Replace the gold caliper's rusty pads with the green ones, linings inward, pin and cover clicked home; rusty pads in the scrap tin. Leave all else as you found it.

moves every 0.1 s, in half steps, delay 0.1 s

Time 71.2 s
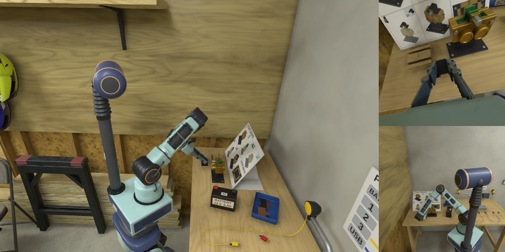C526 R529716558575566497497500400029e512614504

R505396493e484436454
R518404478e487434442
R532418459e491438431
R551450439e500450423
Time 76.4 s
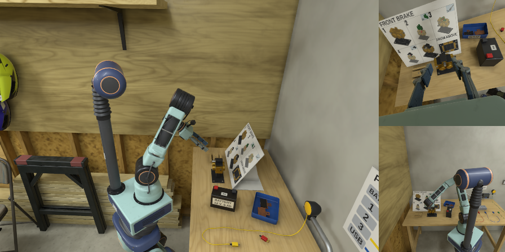C526 R525673533576565497497500400060e494577466

R481486502
hold
hold
hold
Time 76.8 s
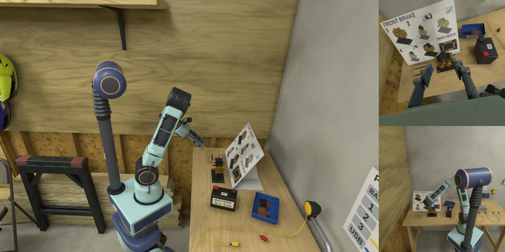C526 R522671533576565497496500400060e490576466

hold
hold
hold
hold
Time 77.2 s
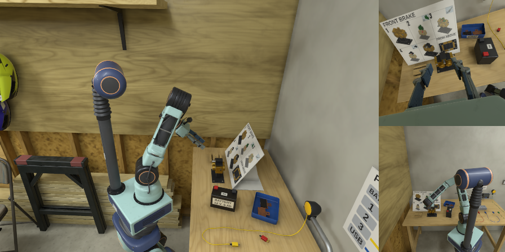C526 R522671533576565497496500400060e491576466

hold
hold
hold
hold
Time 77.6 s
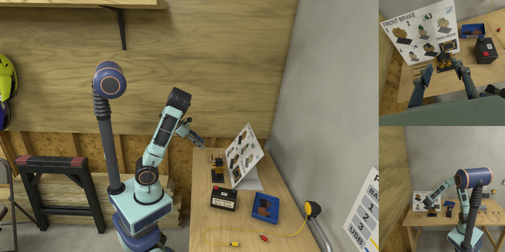C526 R522671533576565497496500400060e491576466

done
